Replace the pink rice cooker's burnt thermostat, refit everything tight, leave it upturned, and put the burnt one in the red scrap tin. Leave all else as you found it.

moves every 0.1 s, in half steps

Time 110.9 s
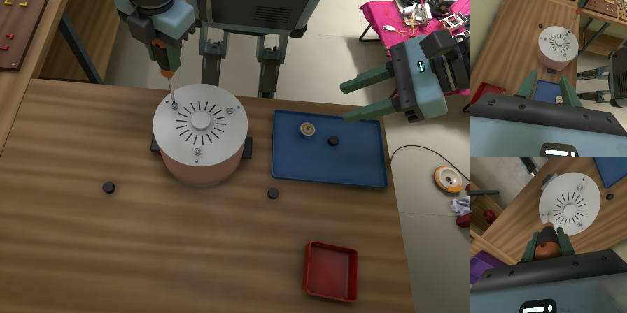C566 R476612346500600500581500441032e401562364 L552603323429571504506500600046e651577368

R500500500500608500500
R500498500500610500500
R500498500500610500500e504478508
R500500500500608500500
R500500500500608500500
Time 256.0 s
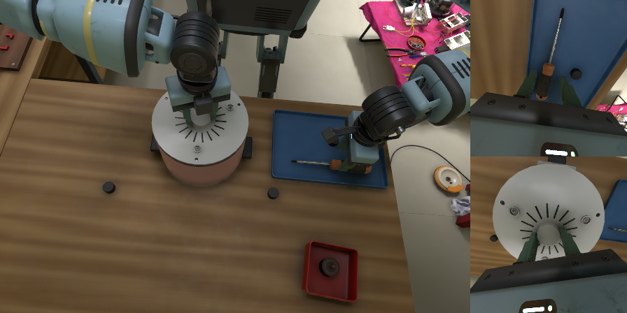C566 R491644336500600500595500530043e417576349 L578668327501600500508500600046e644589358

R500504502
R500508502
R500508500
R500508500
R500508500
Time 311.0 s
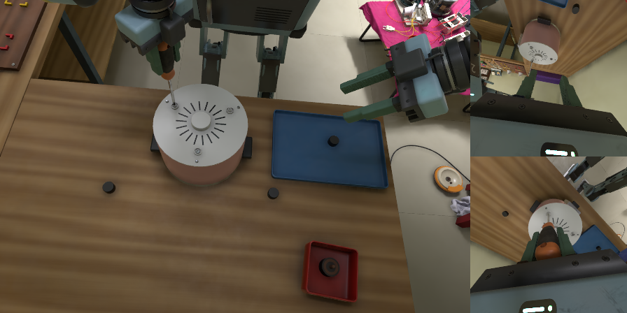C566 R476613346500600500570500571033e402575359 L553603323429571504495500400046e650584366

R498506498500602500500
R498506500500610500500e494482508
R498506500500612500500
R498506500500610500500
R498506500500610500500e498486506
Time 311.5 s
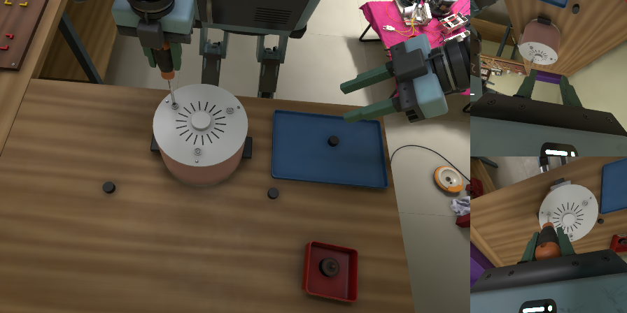C566 R476613346501600499598499479033e401571361 L553603323429571504495500400046e650584366

R498506500500610500500
R498506500502610500500e498480508
R498506500502610502500
R498506502502612502500
R498506502500610502500
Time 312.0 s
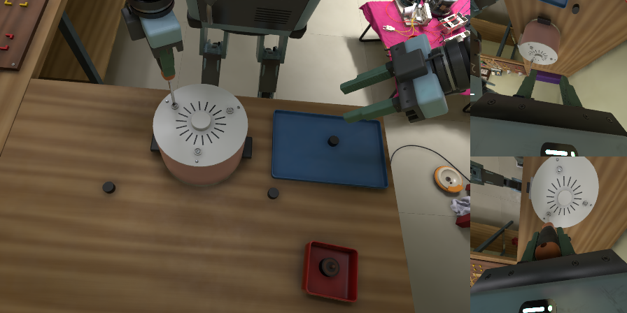C566 R476613346501600499531499405033e401566363 L553603323429571504495500400046e650584366

R498506502500610500500e502480508
R498506502502610500500
R500506502502610500500
R500506502502612502500e502478506
R500506502502610500500
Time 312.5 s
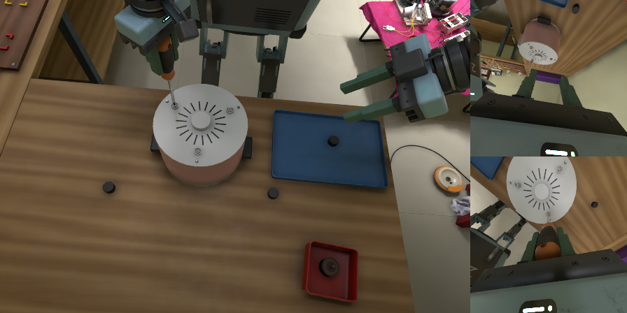C566 R476613346500600499433499425033e401560365 L553603323429571504495500400046e650584366

R500506502502610500500
R502506502502610500500e506482504
R502506502502610500500
R502506502502612500500e508478506
R502506500502610500500
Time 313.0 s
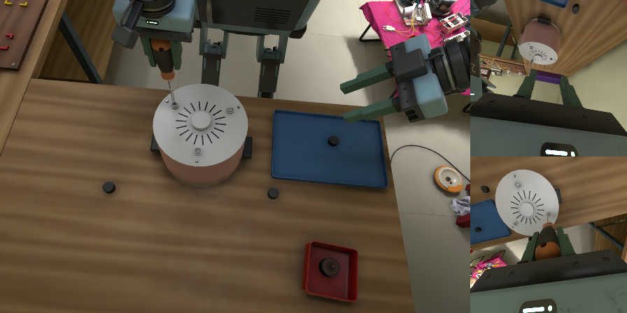C566 R476613347500600499402500520033e402554367 L553603323429571504495500400046e650584366

R502506500502608498500
R500506500502594498500e504482508
R502506500502574498500
R502506500502542500500
hold
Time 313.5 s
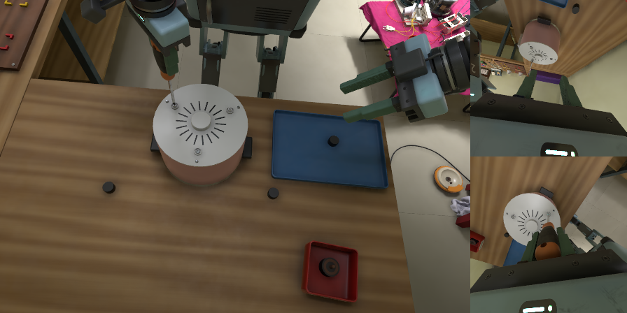C566 R476613346500600499441500581033e403550368 L553603323430571504495500400046e650584366

R500506500500504498500
hold
hold
R502496500
R502488500502494500500
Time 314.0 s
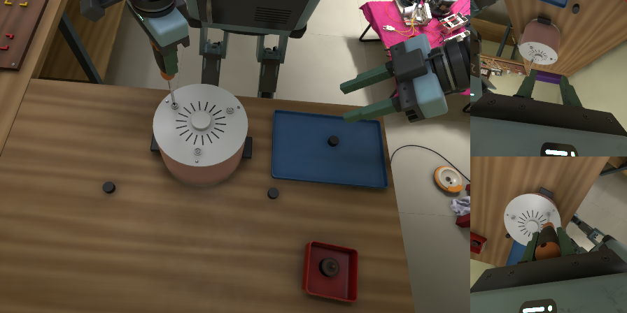C566 R476613346500600499443501582033e403550368 L553603323429571504495500400046e650584366

R500488500502470500500
R500494500500440500500
R500500502498414500500e496516494
R498500502500400500500
R498500500500394500500e492524492
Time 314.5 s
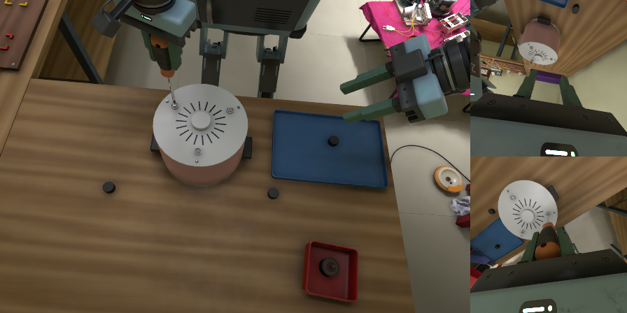C566 R476612347500600500406500533033e402553367 L553603323430571504495500400046e650584366

R500498498500392498500
R498500500500392500500e498520492
R498502500500390500500
R500500500500390500500e498520492
R500500500500392500500
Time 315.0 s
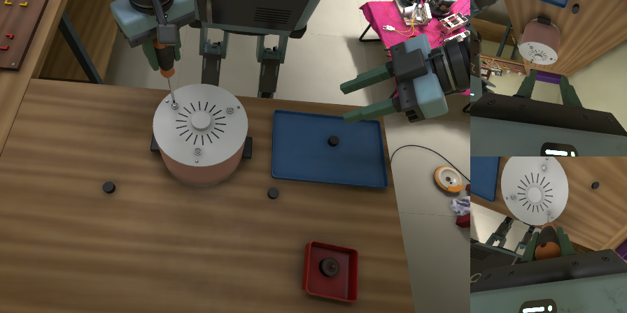C566 R476611347500600500423500436033e401559365 L553603323430571504495500400046e650584366

R500500500500390500500e500518492
R498500498500392500500
R498500498500392500500
R500500500500390500500e500518492
R502500498500390500500
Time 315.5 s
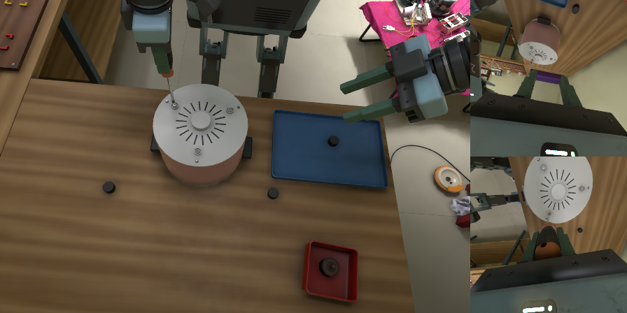C566 R476611346500600500517500401033e401565363 L553603323430571504495500400046e650584366

R502500498500390500500e502518492
R500500500500392500500
R500500500500390500500e502516494
R500500500500390500500
R502500500500390500500
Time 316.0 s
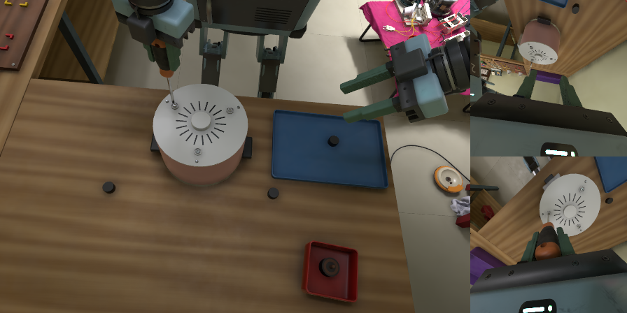C566 R476611346500600500594500465033e402570361 L553603323429571504495500400046e650584366

R502500500500392500500e502514494
R502500498500394500500
R500498500500406500500
R500502500500426500500
R500510500500458500500
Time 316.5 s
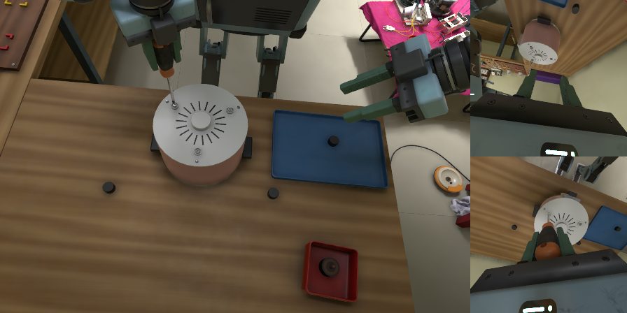C566 R476612346500600500585500552033e403575359 L553603323429571504495500400046e650584366

R500516500500490500500 L500500500
R500512500500528500500e496494504
R500506500500560500500
R500506500500586500500
R498506500500604500500
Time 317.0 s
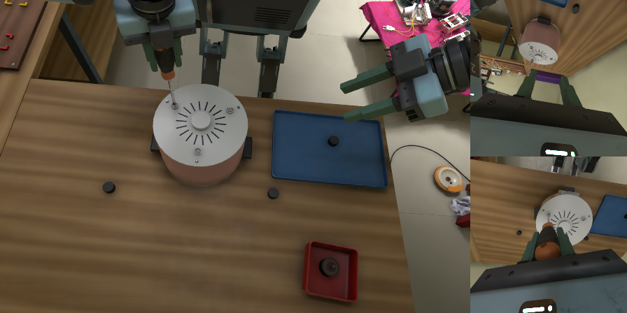C566 R476613346500600499598500521033e402574359 L553603323429571504495500400046e650584366

R498506500500610500500e492484508
R498506500500610500500
R498506500500612500500
R498506500502612500500e496480508
R498506500502612500500
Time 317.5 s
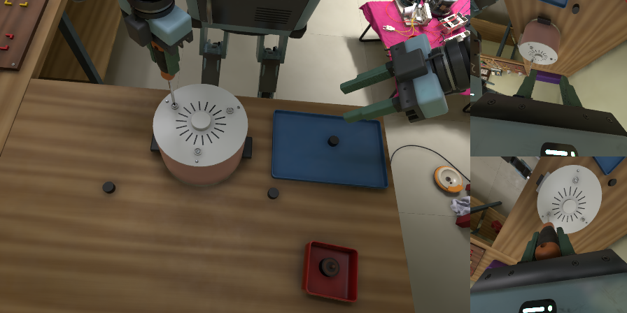C566 R476613346500600499568499427033e401569361 L553603323429571504495500400046e650584366

R498506502500612500500
R498506504500612502500
R500506502502612500500e500482506
R500506502502612500500
R500506502502612500500
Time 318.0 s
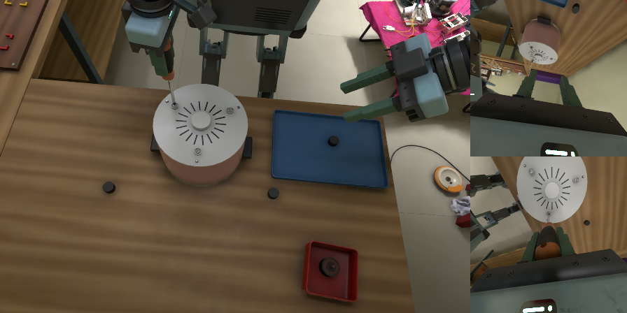C566 R476613346500600499471499404033e401564363 L553603323429571504495500400046e650584366

R500506502502612500500e500484506
R500506502502612500500
R500506502502610500500e502478508
R502506502502612500500
R502506502502612500500
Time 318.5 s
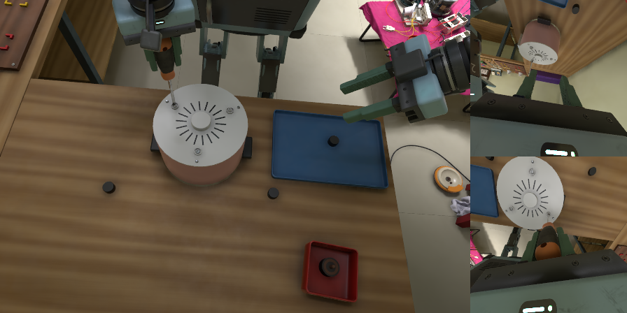C566 R476613347500600499403500477033e401559365 L553603323430571504495500400046e650584366

R502506500502612500500
R502506500502610500500e506478506
R502506500502608500500
R500506500500594498500
R500506500500576498500
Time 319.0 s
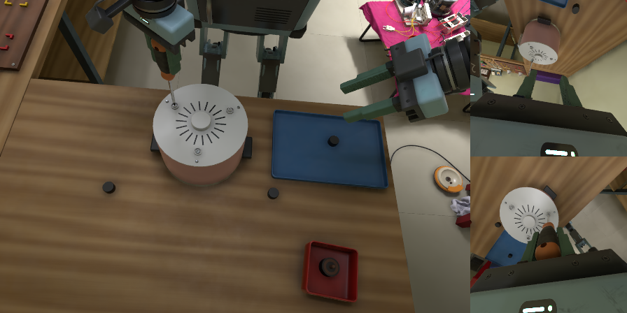C566 R476613347500600499427500569033e402554367 L553603323429571504495500400046e650584366

R500506500502546500500
hold
hold
hold
R500496500
R500488500500496498500
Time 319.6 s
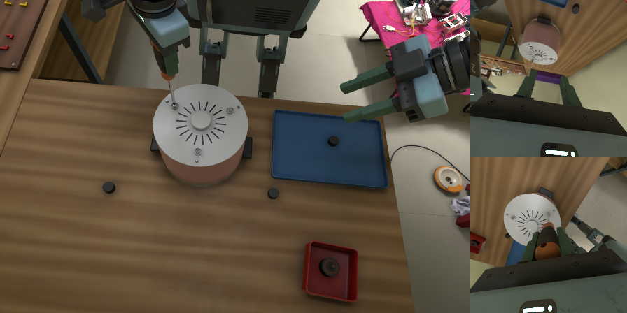C566 R476613346500600499442500581033e403553367 L553603323429571504495500400046e650584366

R500488502500472498500e498498504
R500494502500442500500e498502500
R500498500500416500500
R498500500500398500500
R498502500500392500500e496522492
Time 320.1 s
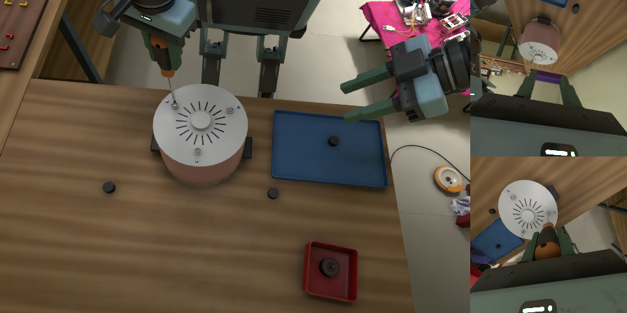C566 R476611347500600500406500534033e402556366 L553603323429571504495500400046e650584366

R498500500500390500500
R500498500500392500500
R500500500500392500500e500518492
R498502500500390500500
R498500500500390500500
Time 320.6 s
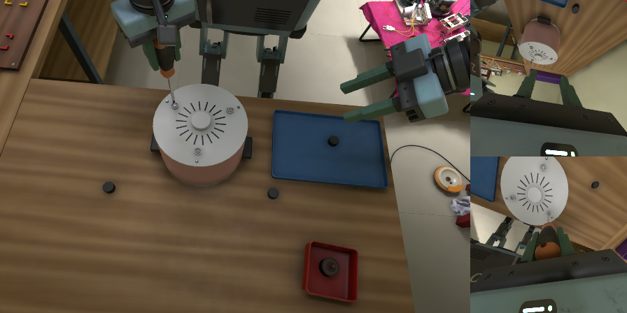C566 R476612347500600500423500436033e401561364 L553603323429571504495500400046e650584366

R500500498500390500500e500518492
R500500498500390500500
R500500500500392500500
R500502500500392500500e498518494
R500500498500390500500
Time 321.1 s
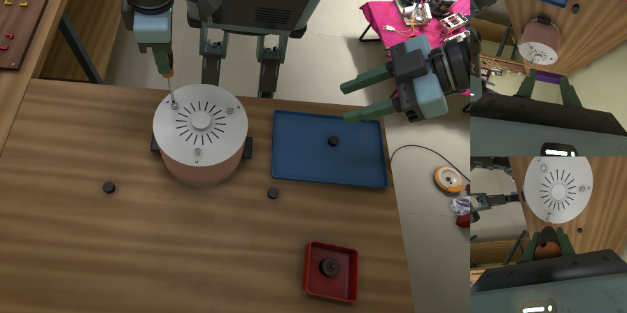C566 R476612346500600500517500401033e401567362 L553603323429571504495500400046e650584366

R500498498500390500500
R500498498500390500500e502516494
R500500500500392500500
R502500500500392500500
R502502500500392500500e504516494
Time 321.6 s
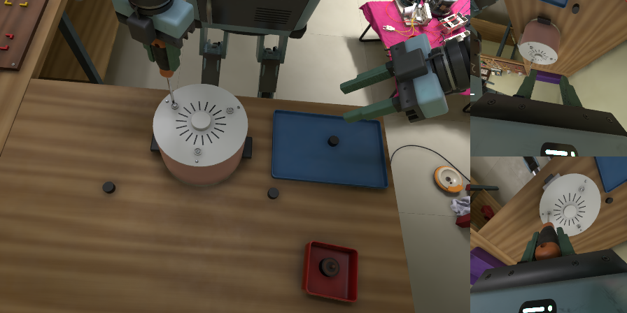C566 R476612346500600499594500465033e402572360 L553603323430571504495500400046e650584366

R502500500500390500500
R500500500500394500500
R500500500500406500500e502510496
R502500500500426500500e496484504
R502510500500458500500
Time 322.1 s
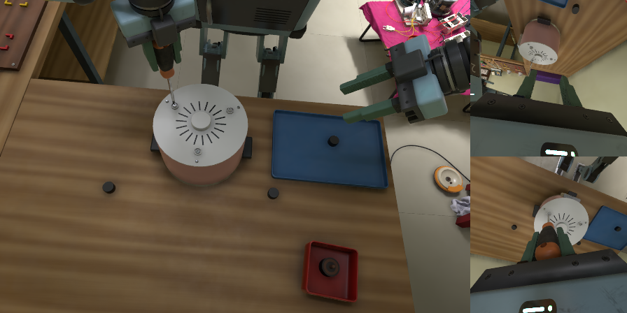C566 R476612346500600500585500552033e402574359 L553603323430571504495500400046e650584366

R500516500500490500500
R498512500500528500500
R498506500500560500500e494490506
R498506500500586500500
R498506500500604500500
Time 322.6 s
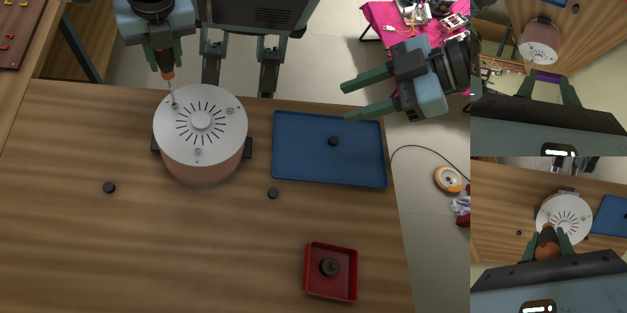C566 R476613346500600499598500521033e402572360 L553603323429571504495500400046e650584366

R498506500500610500500e498484506
R498506500502610500500
R498506500502612500500
R498506500502612502500e498480506
R498506502502612502500
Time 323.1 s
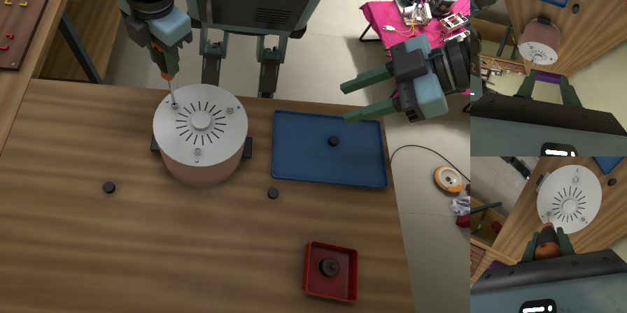C566 R476613346501600500567499426033e401568362 L553603323429571504495500400046e650585366

R498506502500610502500
R498506504500612502500
R498506502502612500500e500480508
R500506502502608500500
R500506502502606500500
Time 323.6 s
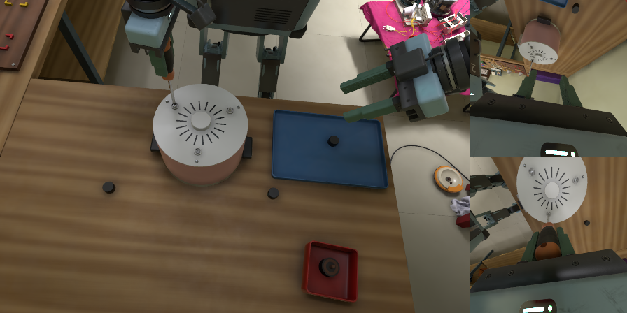C566 R476613346501600499471499404033e401563364 L552603323429571504495500400046e650584366

R500506502502608500500
R500506502502612500500
R502506502502612500500
R502506502502610500500
R502506502502610500500
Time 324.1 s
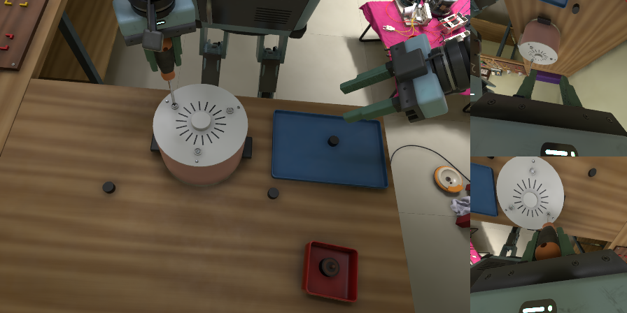C566 R476613347500600499403500475033e401559365 L553603323429571504495500400046e650584366

R502506500502612500500e500482506
R502506500502612500500
R502506500502610500500
R500506500500596498500e501482510
R500506500500578498500
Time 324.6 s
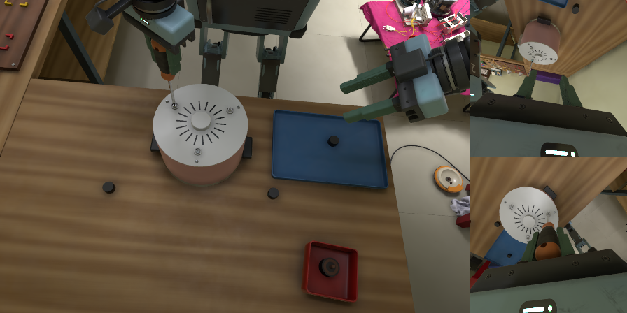C566 R476613347500600499426500568033e402553367 L553603323429571504495500400046e650584366

R500506500500548500500
hold
hold
R500496500
R500488500500496498500
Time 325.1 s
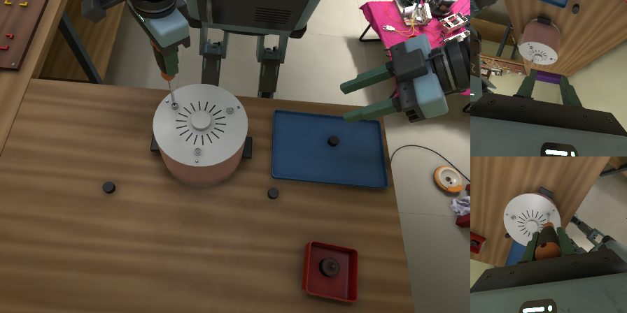C566 R476613347500600499442500581033e403552367 L553603323429571504495500400046e650584366

R500488500500472500500
R500494500500442500500
R500500500500416500500e498514494
R500500500500400500500
R498500500500392500500
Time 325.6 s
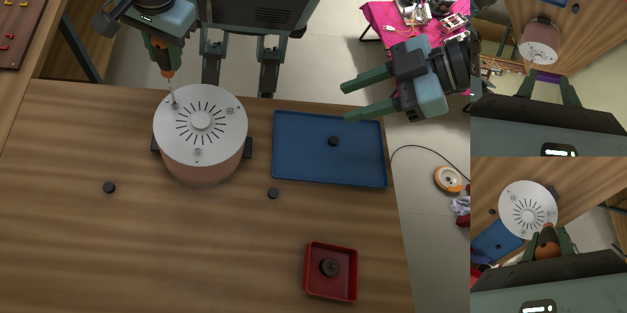C566 R476612347500600499406500534033e402555366 L553603323429571504495500400046e650584366

R498500500500390500500e498522492
R498500500500390500500
R500500500500390500500
R500500500500392500500e498516494
R500500500500392500500
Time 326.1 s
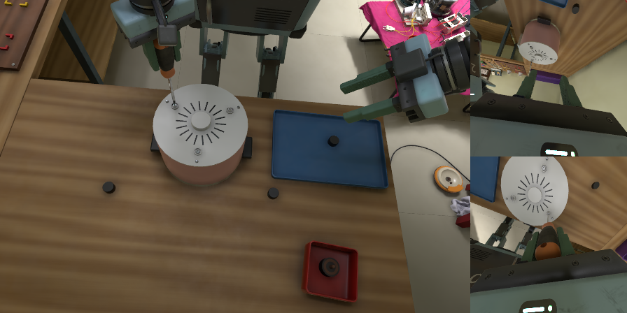C566 R476612347500600500423500436033e401561364 L553603323429571504495500400046e650584366

R498500500500390500500
R498500500500390500500e502520492
R500500498500392500500
R500500498500390500500e500516494
R500500498500390500500
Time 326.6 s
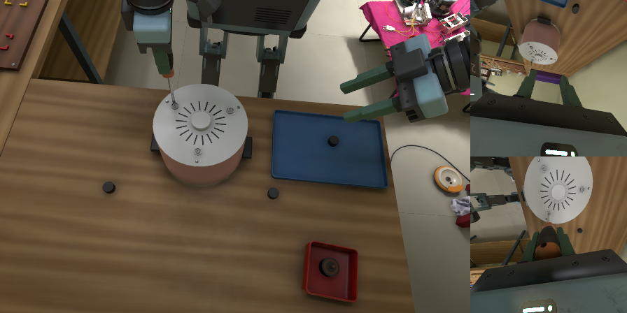C566 R476612346500600500517500402033e401567362 L553603323430571504495500400046e650584366

R500500500500392500500
R502500500500390500500e502514494
R500500500500390500500
R502500498500390500500
R502502498500392500500
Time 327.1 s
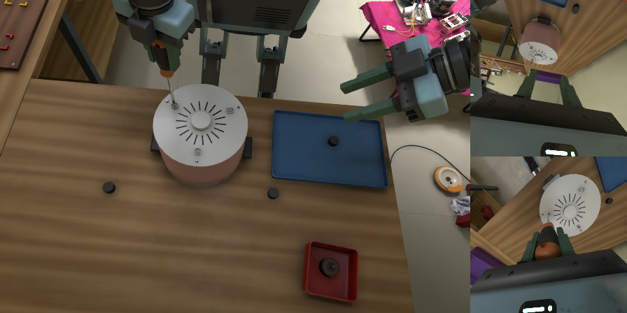C566 R476612346500600500594500465033e402572360 L553603323430571504495500400046e650584366

R502498500500392500500e502514494
R500498502500392500500
R500500502500408500500
R502502500500426500500e498498500
R502510498500458500500
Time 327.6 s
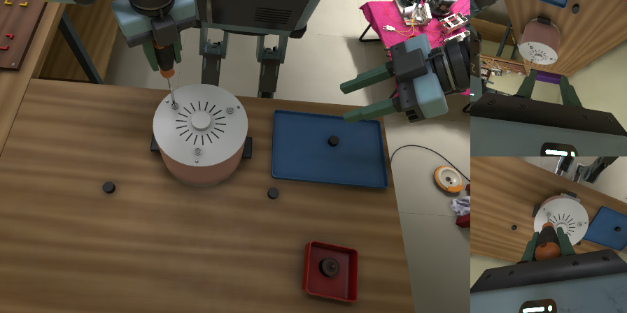C566 R476612346500600500585500553033e403575359 L552603323430571504495500400046e650584366

R500516500500492500500e494490506
R498512500500528500500
R498506500500560500500
R498506500500586500500
R498506500500604500500e498486506
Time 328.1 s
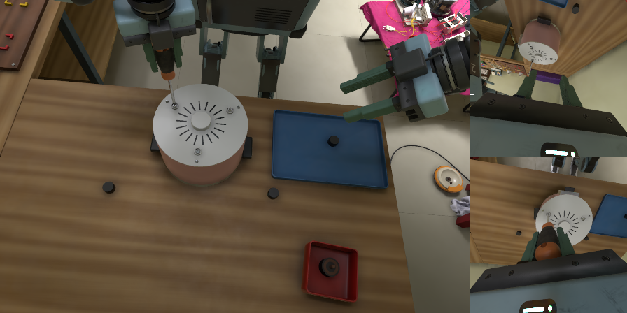C566 R476614346501600499598500521033e402573360 L553603323429571504495500400046e650584366

R498506500500610500500
R498506500502612500500
R498506500502612500500e498484506
R498506502502610502500
R498506502502612502500
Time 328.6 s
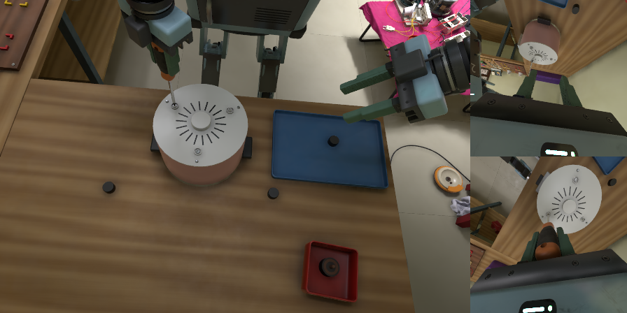C566 R476614346500600499568499427033e401568362 L553603323429571504495500400046e650584366

R498506502502612500500e496482508
R498506502502612500500
R500506504502610500500
R500506504502610500500e504482506
R500506502502606500500
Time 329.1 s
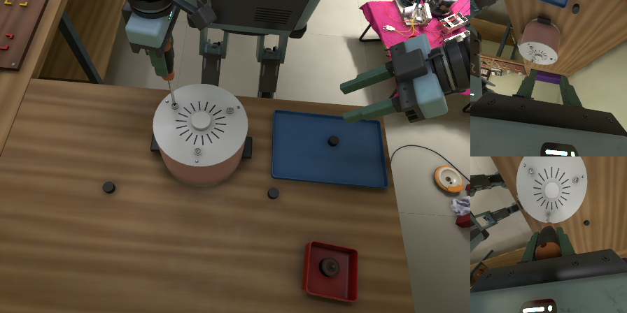C566 R476614346500600499471499404033e401563364 L553603323429571504495500400046e650584366

R500506502502608500500
R500506502502610500500
R502506502502612500500
R502506502502612500500
R502506502502612500500
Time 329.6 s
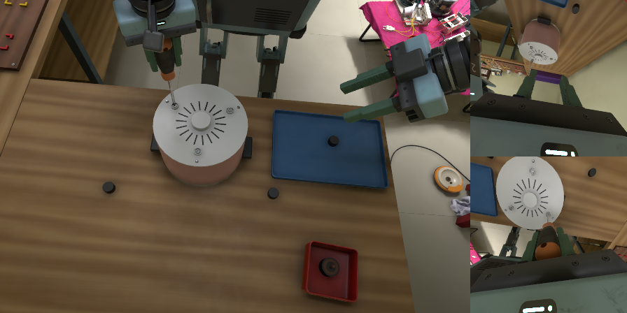C566 R476614347500600499403499475033e402559365 L553603323429571504495500400046e650584366

R502506502502612498500
R502506500502612498500e502480508
R502506500502610498500
R502506500500598498500
R502506500500578500500
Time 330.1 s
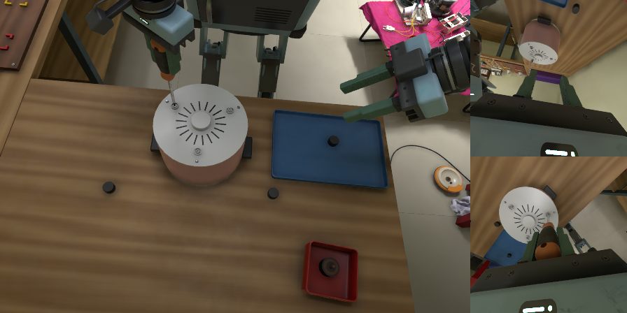C566 R476614347500600499427500568033e402553367 L553603323430571504495500400046e650584366

R502506498500548500500
R500506498
R500506500500504498500
hold
hold
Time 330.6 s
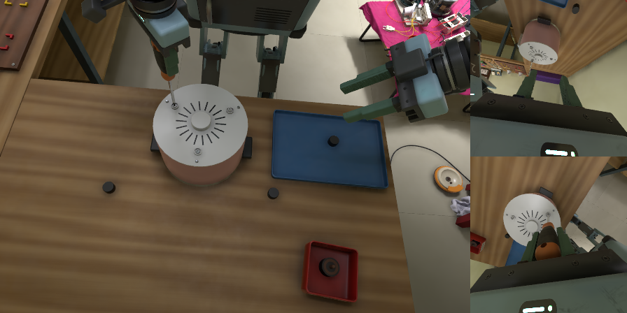C566 R476614347500600499442500582033e403552367 L553603323429571504495500400046e650584366

R500498498
R500488498502498498500
R500486500500474500500e498494504
R500494502500444500500e500504498
R500500502500418500500
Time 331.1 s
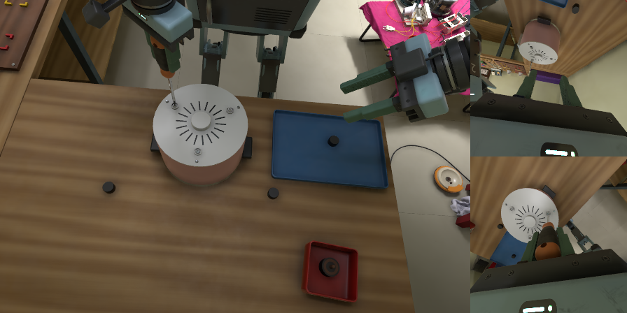C566 R476612347500600500421500561033e403553367 L553603323429571504495500400046e650584366

R498500500500400500500
R498500500500392500500e498520492
R500500500500392500500
R500500500500390500500
R498500500500390500500e494520494
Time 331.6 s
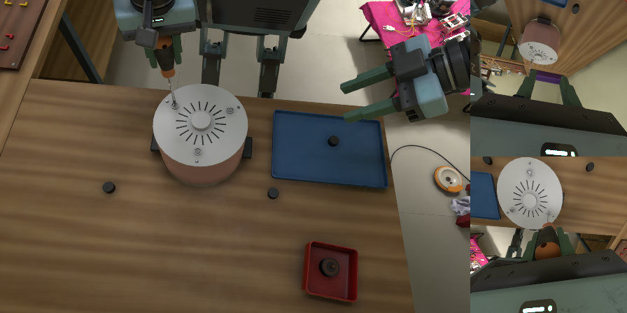C566 R476612347500600500407500464033e402559365 L553603323429571504495500400046e650584366

R498500500500392500500
R500500500500392500500e500514494
R500502498500390500500
R500500498500390500500
R500500500500392500500e500518494
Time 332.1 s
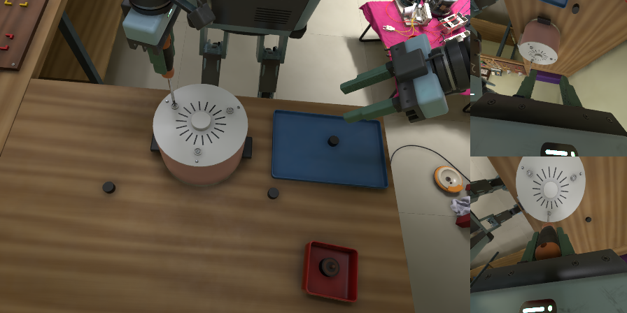C566 R476612346500600500484500401033e401565363 L553603323429571504495500400046e650584366

R500500500500392500500
R500498498500390500500
R500500498500390500500e500518494
R500500498500392500500
R500500500500392500500
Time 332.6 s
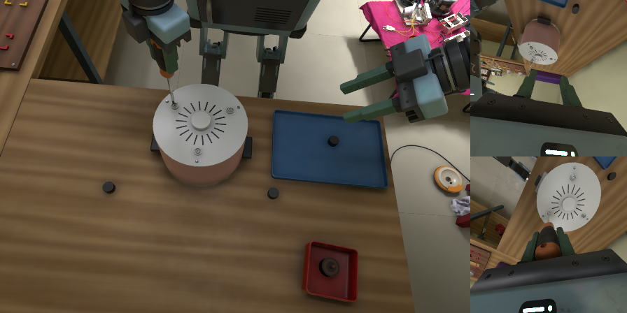C566 R476612346500600499577500436033e401570361 L553603323429571504495500400046e650584366

R502500500500390500500e502516494
R500500500500390500500
R502500500500392500500
R502502500500394500500e502516494
R500500500500406500500
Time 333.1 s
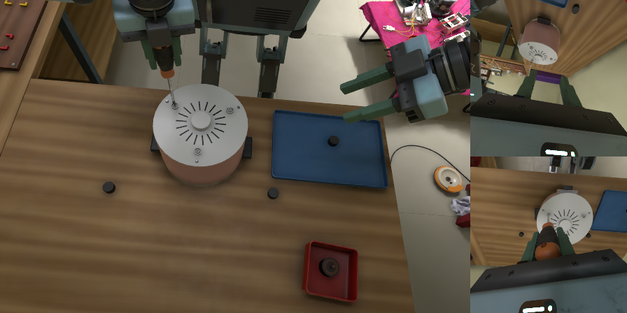C566 R476612346500600500595500532033e402575359 L553603323430571504495500400046e650584366

R500500500500422500500e502504498
R502508500500454500500e498494502
R500516500500488500500e494490506
R500512500500524500500e498492504
R500506500500556500500e498490504
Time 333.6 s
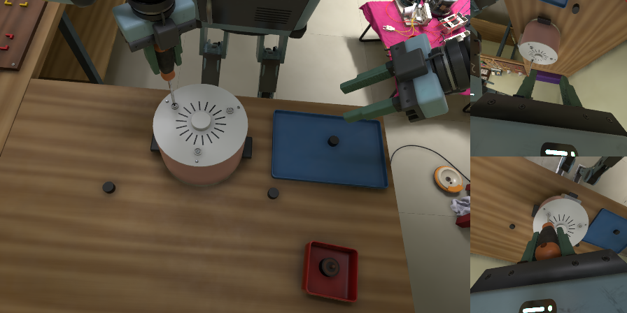C566 R476614346500600500589500546033e402574360 L553603323429571504495500400046e650584366

R498506500500584500500
R498506500500602500500
R498506500500610500500e496486506
R498506500502610500500
R498506500502612500500e498484506
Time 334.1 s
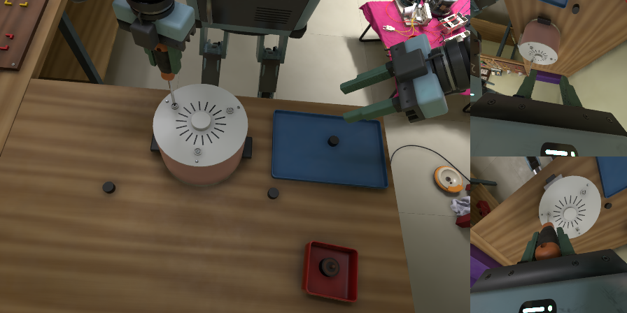C566 R476614346501600499588499453032e401570361 L553603323429571504495500400046e650584366

R498506502502612502500
R498506502500612502500
R498506502500612500500e496482508
R498506502502612500500
R498506502502612500500
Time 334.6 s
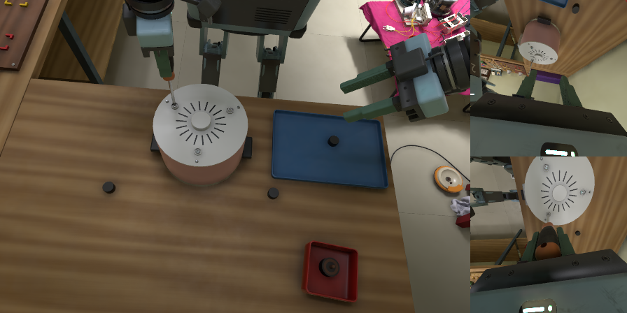C566 R476614346501600499503499400032e401565363 L553603323429571504495500400046e650584366

R500506502502608500500
R500506502502608500500
R500506502502608500500
R500506502502610500500
R502506502502610500500e502480506
